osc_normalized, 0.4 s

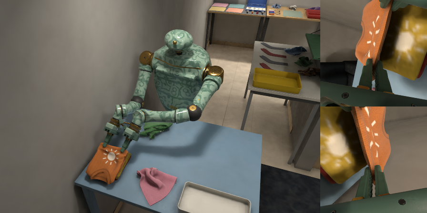R 700 -144 109, 76 -2 -65, 65 11 75, 7. L 682 -32 109, 77 -9 -64, -64 -12 -76, 7. Base. Camera 1337 608 1072, -68 -42 -60, -51 86 -2

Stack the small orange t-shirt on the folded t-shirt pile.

[-0.096, -0.015, -0.117, -0.020, 0.050, 0.000, 0.89, -0.096, -0.018, -0.123, -0.002, 0.050, 0.004, 0.89, 0.000, 0.000, 0.000]
